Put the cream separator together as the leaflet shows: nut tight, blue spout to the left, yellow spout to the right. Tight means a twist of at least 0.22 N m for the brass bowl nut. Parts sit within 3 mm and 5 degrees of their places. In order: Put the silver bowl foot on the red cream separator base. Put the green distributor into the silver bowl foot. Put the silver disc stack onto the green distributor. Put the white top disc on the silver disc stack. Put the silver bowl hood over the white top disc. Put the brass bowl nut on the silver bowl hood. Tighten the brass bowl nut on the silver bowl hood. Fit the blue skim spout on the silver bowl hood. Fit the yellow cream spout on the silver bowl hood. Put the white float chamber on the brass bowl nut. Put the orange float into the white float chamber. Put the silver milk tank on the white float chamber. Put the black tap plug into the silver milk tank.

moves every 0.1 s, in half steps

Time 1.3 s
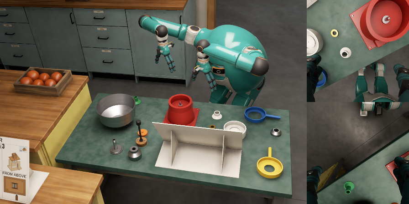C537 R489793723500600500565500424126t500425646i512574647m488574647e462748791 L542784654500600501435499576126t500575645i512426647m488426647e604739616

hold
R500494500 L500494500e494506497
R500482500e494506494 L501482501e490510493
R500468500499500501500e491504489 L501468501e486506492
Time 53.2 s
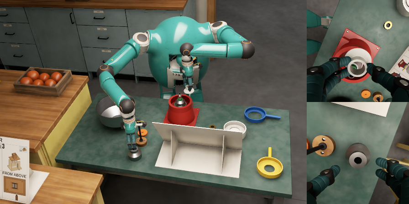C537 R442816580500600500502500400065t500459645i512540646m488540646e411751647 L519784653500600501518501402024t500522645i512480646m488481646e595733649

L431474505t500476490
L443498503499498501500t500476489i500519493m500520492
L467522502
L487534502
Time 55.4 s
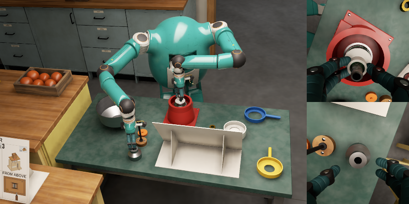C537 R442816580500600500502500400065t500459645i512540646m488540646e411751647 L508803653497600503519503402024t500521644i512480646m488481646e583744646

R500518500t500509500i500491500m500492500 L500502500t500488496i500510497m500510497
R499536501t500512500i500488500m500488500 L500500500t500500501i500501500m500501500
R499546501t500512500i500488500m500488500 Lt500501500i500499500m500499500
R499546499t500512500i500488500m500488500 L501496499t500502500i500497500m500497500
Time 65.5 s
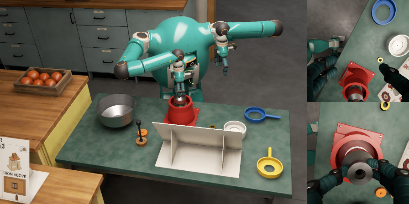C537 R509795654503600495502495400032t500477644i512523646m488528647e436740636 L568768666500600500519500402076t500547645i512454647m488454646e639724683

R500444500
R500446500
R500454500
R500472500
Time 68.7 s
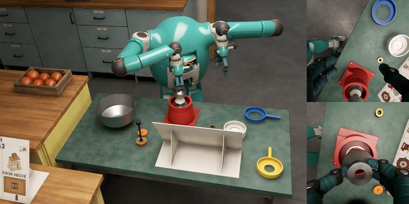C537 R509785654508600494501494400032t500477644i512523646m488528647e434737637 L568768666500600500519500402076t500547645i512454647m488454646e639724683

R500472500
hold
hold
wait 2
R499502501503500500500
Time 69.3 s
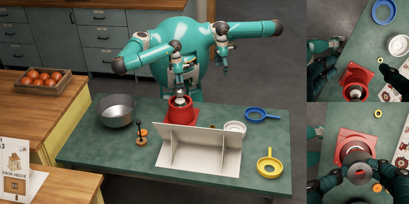C537 R509783654507600494501494400032t500477644i512523646m488528647e434735637 L568768666500600500519500402076t500547645i512454647m488454646e639724683

R499508501504500499500
R500520500503500497500
R500530500
R500536500
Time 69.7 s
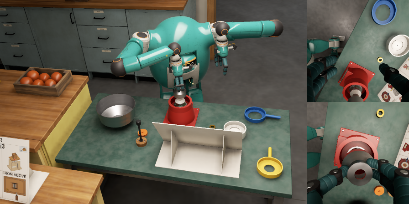C537 R509788654509600496501496400032t500477644i512523646m488528647e433738637 L568768666500600500519500402076t500547645i512454647m488454646e639724683

R500538500
R499538501
R499538501
R501538501
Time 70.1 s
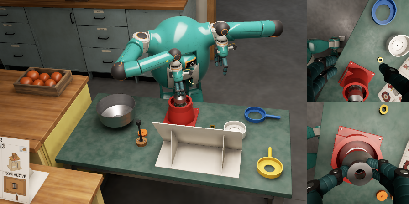C537 R509797654509600496501496400032t500477644i512523646m488528647e432744637 L568768666500600500519500402076t500547645i512454647m488454646e639724683

R501536501
R500530500
R500522500
R500510500
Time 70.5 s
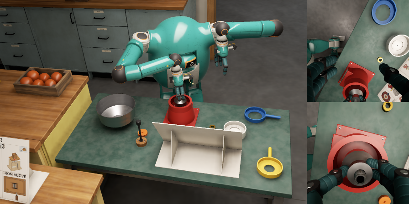C537 R509804654509600496502496400032t500476644i512523646m488528647e432748637 L568768666500600500519500402076t500547645i512454647m488454646e639724683

hold
hold
Rt500513496i500491498m500488497
Rt500500501i500499500m500499500
Rt500499500i500501500m500501500
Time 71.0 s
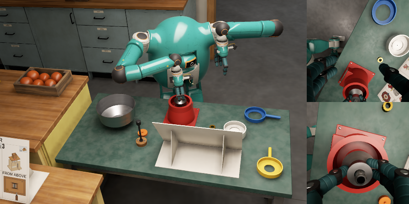C537 R509804654509600496502496400033t500475644i512523646m488528647e432748637 L568768666500600500519500402076t500547645i512454647m488454646e639724683

R499496499t500498500i500503500m500503500
R500480500t500497499i500504500m500504500
R501462499t500492500i500510500m500508500
R511454491500494500500t500487501i500512501m500508500e513464498
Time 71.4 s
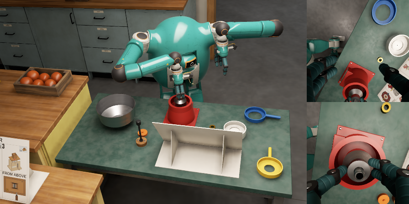C537 R509799654509600496501496400042t500471644i512528646m488533647e432746637 L568768666500600500519500402076t500547645i512454647m488454646e639724683

R527460481501486501500t500490501m500505500
R549480467501466501500
R566500453500446503500m500501500
R567510451500436503500
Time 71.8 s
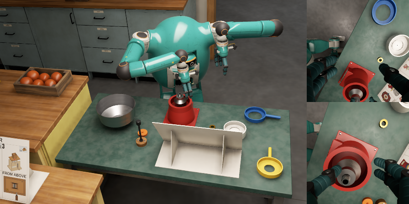C537 R519794647508600499526496404059t500461645i512537647m488538647e441743635 L568768666500600500519500402076t500547645i512454647m488454646e639724683

R563516455500432503500
R556520460500432503500
R553520463499432504500i500501500
R549522464497432503500
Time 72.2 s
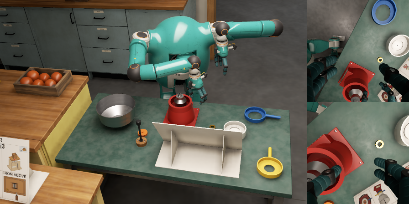C537 R532798638505600503570498429059t500461645i512537647m488538647e455746633 L568768666500600500519500402076t500547645i512454647m488454646e639724683

R548526466499432501500
R546532467499432501500
R545538468496432501500e551510505
R542546471496432501500e547512507
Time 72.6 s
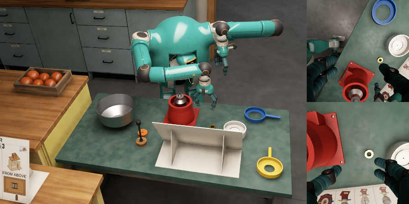C537 R542806630502600503596499473060t500461645i512538647m488538647e467748634 L568768666500600500519500402076t500547645i512454647m488454646e639724683

R538554476497432500500e544520509
R531568480497432500500
R524576481494436500500
R515572490497452500500
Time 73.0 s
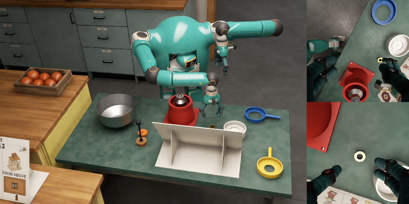C537 R549820626500600501597500523060t500461645i512538647m488538647e476755636 L568768666500600500519500402076t500547645i512454647m488454646e639724683

R507554496499472499500
R501528499499488499500
hold
R500500500
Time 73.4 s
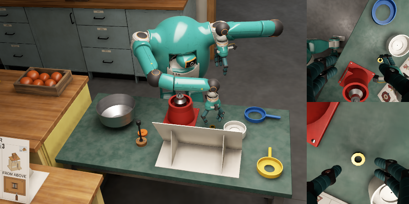C537 R550827625500600500594500535060t500461645i512538647m488538647e477759637 L568768666500600500519500402076t500547645i512454647m488454646e639724683

R500500500500500500500
hold
R500502500t500504500i500496500m500496500
R500516500t500505500i500495500m500495500
R499532501i500495500m500495500
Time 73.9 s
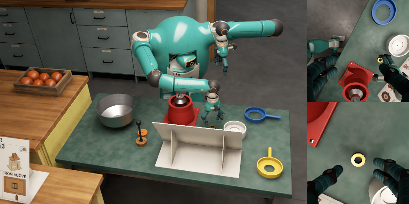C537 R550830625500600500594500535053t500465645i512535647m488535647e477759638 L568768666500600500519500402076t500547645i512454647m488454646e639724683

R499542501t500505500i500495500m500495500
R501544501t500505500i500495500m500495500
R500536500t500505500i500495500m500495500
R500526500t500505500i500494500m500495500
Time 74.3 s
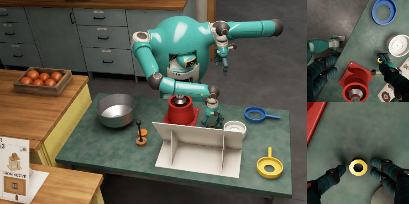C537 R550838625500600501594500535043t500470645i512530647m488530647e478765639 L568768666500600500519500402076t500547645i512454647m488454646e639724683

R500512500t500505500i500494500m500495500
Rt500505500i500494500m500495500
Rt500505500i500495500m500495500
Rt500505500i500494500m500495500
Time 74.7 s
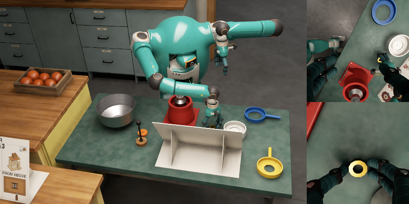C537 R550839625501600501594499535032t500476645i512524647m488525647e478765639 L568768666500600500519500402076t500547645i512454647m488454646e639724683

R497504500t500505500i500495500m500495500
Rt500505500i500495500m500495500
Rt500499500i500499500m500495500
Rt500506498i500495498m500495498
Rt500517493i500486495m500487495
Rt500528487i500479492m500480492
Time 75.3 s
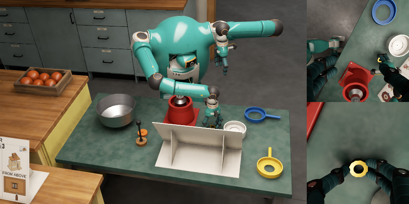C537 R550839625500600500594500535025t500478645i512521646m488521646e478765639 L568768666500600500519500402076t500547645i512454647m488454646e639724683

Rt500529486i500478492m500479492 L497502500
Ri500478492 L483510495499500507500
Rm500479492 L465522490499500518500
L449536486498498534500
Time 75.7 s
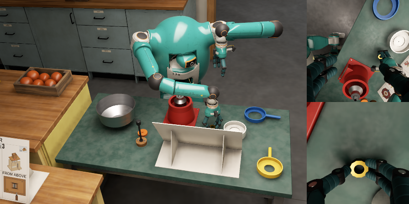C537 R550839625500600500594500535023t500480644i512520646m488520646e478765639 L564770665494600500519501402076t500547645i512454647m488454646e638726682

L439544482498496548500
L439544482498496557500
L440544484496496561500
L445544485495496562500
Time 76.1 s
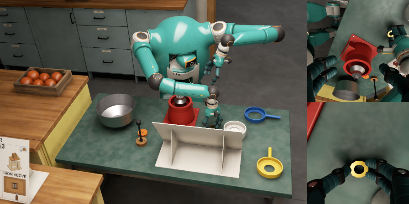C537 R550839625500600500594499535023t500480644i512520646m488520646e478765639 L551779661461592498520507402076t500547645i512454647m488454646e644736688

L446544486495496562500
L445546485495496562500e519560535
Re504494499 L442548485496496561500
L440554484496496558500
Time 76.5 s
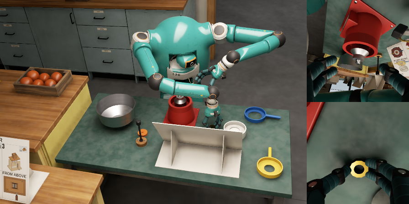C537 R550839625500600500594499535023t500480644i512520646m488520646e478765639 L536789658421561494518514403076t500547645i512454647m488454646e648750695

L440556484496494552500
L453552488499496538500
L470540493499498521500
L487522496
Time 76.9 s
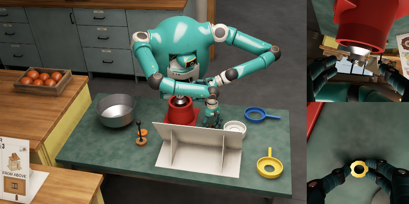C537 R550839625500600500594499535023t500480644i512520646m488520646e478764639 L525799655407535491515517403076t500547645i512454647m488454646e645772696

hold
L500500500500500500500
hold
hold
R499482501499496501500 L504476501500500497500
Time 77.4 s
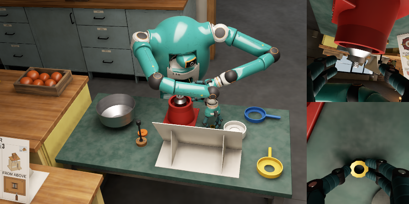C537 R550839625500600500594499535023t500480644i512520646m488520646e478764639 L525800655407535491516517403076t500547645i512454647m488454646e644773696

R497458503499490501500 L507450504501502493500
R487434510500470500500 L517426511501504487500
R476424519500448500500 L530414521501506482500
R471422524500438500500 L541412529500508477500
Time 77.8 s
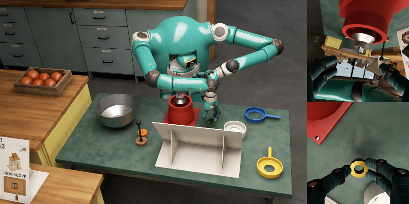C537 R547826627500600500583500555023t500480644i512521646m488520646e474757636 L529785657410543494515516402076t500547645i512454647m488454646e648757696

R469434529501434501500 L547414535500508475500
R469442529501432501500 L551418536501510473500
R468448527501432501500e466462492 L554420536501510470500
R468452527501432501500 L557418531500510469500
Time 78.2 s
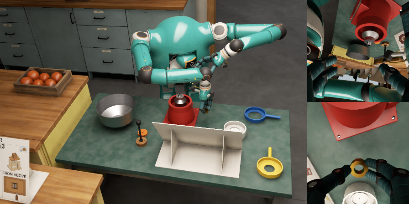C537 R540813634500600500545500589023t500480644i512521646m488520646e466749634 L541767666421562499512513402076t500547645i512454647m488454646e651737704

R468454527501434501500 L558418521498512467500
R468456527500434500500 L557418508498512467500
R466456529500432500500 L555418495500512466500
R466456529501432501500 L552418481498512465500
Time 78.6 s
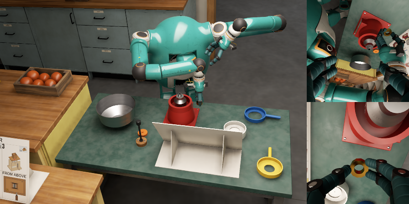C537 R533803640500600499495501600023t500480644i512521646m488520646e458743633 L554750669439579503507509401076t500547645i512454647m488454646e649728704

R465456530501434501500 L551422468497512466500
R462454533501434501500e467470502 L550426457497512466500
R459452536501432501500e466470503 L546434450497510466500
R455450540501434501500e462472505 L542460449497508472500
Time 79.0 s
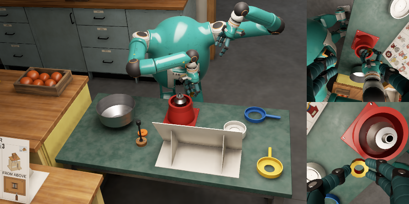C537 R524793647500600500447500585023t500480644i512521646m488520646e451737634 L565734661461592505500506400076t500547645i512454647m488454646e641723688

R451452542501438501500e460476506 L538492450497508475500e474480472
R459466536500454500500e466484506 L532534459497508475500e490480499
R468484527500472500500e475492503 L525566469495508473500e503490506
R483496514501488501500 L518588479494508475500e503510500
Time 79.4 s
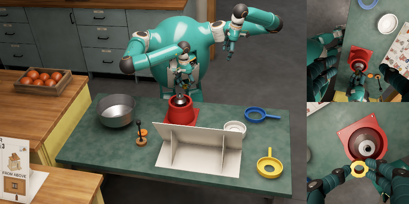C537 R515785655500600499421501561023t500480644i512521646m488520646e444734635 L573739652480598504495504400076t500547645i512454647m488454646e638719685

R496500504 L511598486494508475500
L506600491494508477500
L503594497496508482500
L500576500496504487500
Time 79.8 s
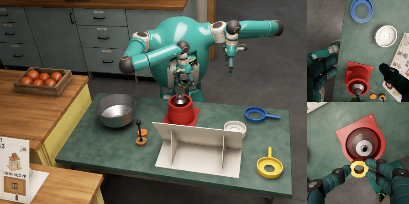C537 R515785656500600500420500560023t500480644i512521646m488520646e444734635 L575761650497600502489501401076t500547645i512454647m488454646e639725683

L499552501497502492500
L500528500
hold
L500500500
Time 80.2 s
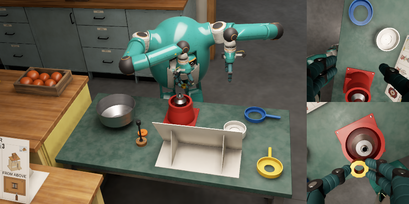C537 R515785656500600500420500560023t500480644i512521646m488520646e444734635 L575768650501600500489500401076t500547645i512454647m488454646e639728682

hold
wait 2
B501502495
B502507481
B505513463
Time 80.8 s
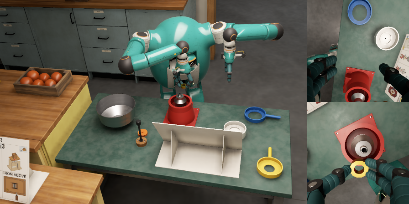C537 R514785655500600500421500562023t500480644i512521646m488520646e443734636 L574768648501600500486500401076t500547645i512454647m488454646e639728679

B507518450
B508519445
B507518449
B505514461
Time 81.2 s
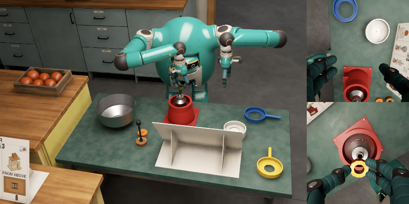C537 R509785653500600500432500573023t500480644i512521646m488520646e436734646 L568768637501600500471501404076t500547645i512454647m488454646e636728657

B503507479
hold
hold
hold
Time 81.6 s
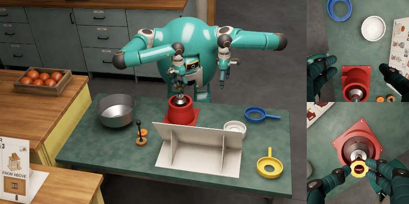C537 R508785653500600500435500576023t500480644i512521646m488520646e434734648 L566768634501600500467500405076t500547645i512454647m488454646e635728652

hold
hold
hold
hold
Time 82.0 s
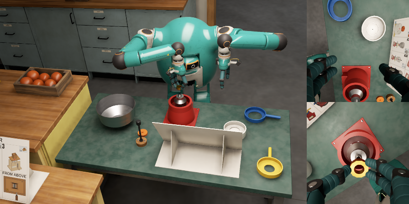C537 R508785653500600500435500576023t500480644i512521646m488520646e434734648 L566768634501600500468500405076t500547645i512454647m488454646e635728652

L482512507504498507500
L463524515507494515500
L449536520514488531500
L441542523519484546500
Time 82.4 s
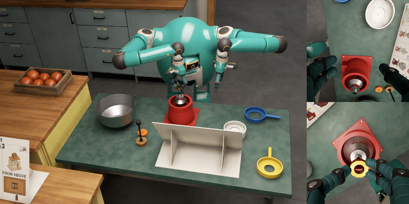C537 R508785653500600500435500576023t500480644i512521646m488520646e434734648 L556774638483598508473503404076t500547645i512454647m488454646e636731652

L441544523520482554500
L444544523520482556500
Rt500526488i500477491 L446544523519482558500
L448544522519480558500
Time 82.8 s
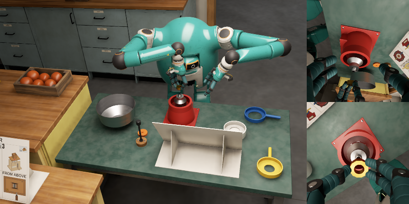C537 R508785653500600500435500576023t500480644i512521646m488520646e434734648 L543783643443581517484509402076t500547645i512454647m488454646e644740660

L448544525518480559500e533542543
L445548525515482559500
L442552525512482556500
L442556525510482552500
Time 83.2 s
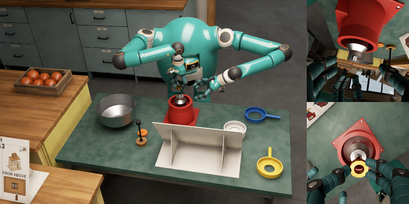C537 R508785653500600500435500576023t500480644i512520646m488520646e434734648 L530793648413548514493515401076t500547645i512454647m488454646e649753667

L455550520507486538500
L472538514504492521500
L487522507
hold
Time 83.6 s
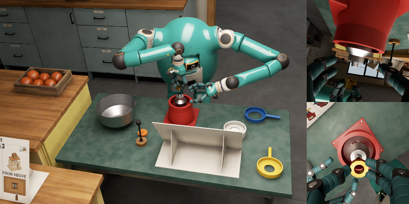C537 R508785653500600500435500576023t500480644i512520646m488520646e434734648 L524800651407535511495517402076t500547645i512454647m488454646e648768669

L500500500500500500500
hold
L497500500t500495500i500504500m500505500
L477504500t500487500i500512500m500512500
L455508503m500512500
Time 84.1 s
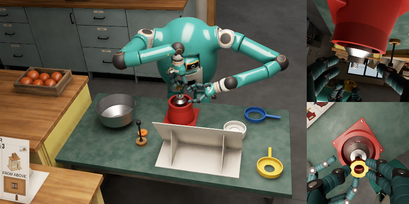C537 R508785653500600500435500576023t500480644i512520646m488520646e434734648 L521800651407534511495517402063t500540645i512460647m488461646e647769667

L445508505t500488500i500512500m500512500
L445508505t500489500i500512500m500512500
L456506505t500497500i500503500m500502500
L469504503t500487497i500510498m500510498
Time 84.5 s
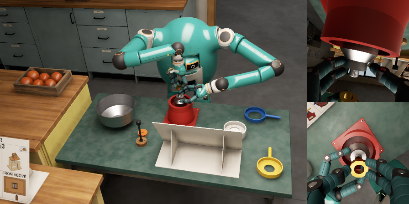C537 R508785653500600500435500576023t500480644i512520646m488520646e434734648 L510802652407534511495518402043t500530645i512470647m488471646e638770657

L484502502t500496500i500501500m500504500
Lt500490498i500509498m500508499
Lt500483495i500516496m500513497
Lt500481493i500519495m500513496
